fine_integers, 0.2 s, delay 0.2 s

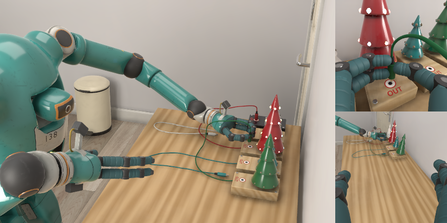R 479 -351 324, 37 86 -35, 93 -33 17, 126, tips 0 -75 146, 12 74 147, -12 74 147. L 698 275 70, 89 -45 -7, -45 -89 -2, 3, tips 0 11 129, 12 -8 130, -12 -9 131. Base. Camera 787 -1111 846, -23 86 -45, 96 27 1
47893,-35134,32356,-17264,-13765,-13558,12610,0,-7488,14559,1151,7362,14674,-1152,7362,14674,69841,27546,6965,20431,-5011,19058,277,0,1149,12923,1151,-754,12966,-1152,-921,13080,0,0,0

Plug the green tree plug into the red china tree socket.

47880,-35137,32385,-17262,-13765,-13559,12610,0,-7487,14560,1152,7360,14675,-1152,7360,14675,70160,27450,5869,20414,-5215,19231,0,0,-862,11373,1151,858,11910,-1151,986,11824,5,-4,1
